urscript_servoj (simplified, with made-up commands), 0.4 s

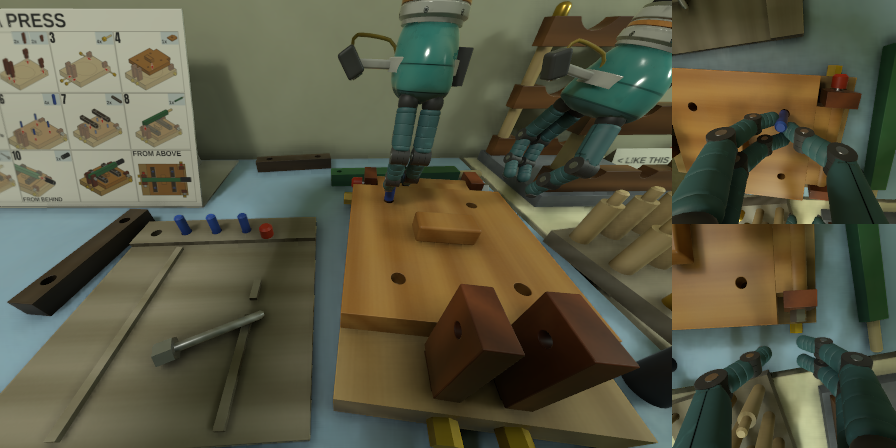R joints 85 75 -89 97 107 -59 40, 479 -272 88, 3 26 -97, 99 -11 0, 27, tips 0 -22 146, 12 22 147, -12 22 146. L joints 97 14 -78 66 -88 88 64, 455 -81 103, -9 4 -100, 99 -11 -9, 0, tips 0 7 144, 12 -13 147, -12 0 143. Torso joints 479. Base. Head 0 40. Camera 193 0 242, 77 0 -64, 0 -100 0
right: servoj([1.4889, 1.3029, -1.5537, 1.6911, 1.8663, -1.0312, 0.7039])
right: rq_move(200)
right: set_thumb([0.000, -0.022, 0.146])
right: set_index([0.012, 0.022, 0.147])
right: set_middle([-0.012, 0.022, 0.146])
left: servoj([1.6858, 0.2443, -1.3636, 1.1451, -1.5304, 1.5350, 1.1194])
left: rq_move(255)
left: set_thumb([0.000, 0.007, 0.144])
left: set_index([0.012, -0.013, 0.147])
left: set_middle([-0.012, 0.000, 0.143])
set_torso([0.479])
set_base([0.000, 0.000, 0.0000])
set_head([-0.0008, 0.6974])

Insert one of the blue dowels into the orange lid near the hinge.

right: servoj([1.4897, 1.3008, -1.5535, 1.6883, 1.8667, -1.0325, 0.7036])
right: rq_move(199)
right: set_thumb([0.000, -0.023, 0.146])
right: set_index([0.012, 0.021, 0.147])
right: set_middle([-0.012, 0.022, 0.147])
left: servoj([1.6625, 0.2403, -1.3776, 1.1458, -1.5518, 1.5026, 1.1187])
left: set_thumb([0.000, -0.009, 0.136])
left: set_index([0.012, 0.008, 0.137])
left: set_middle([-0.012, 0.007, 0.139])
set_head([0.0011, 0.6974])
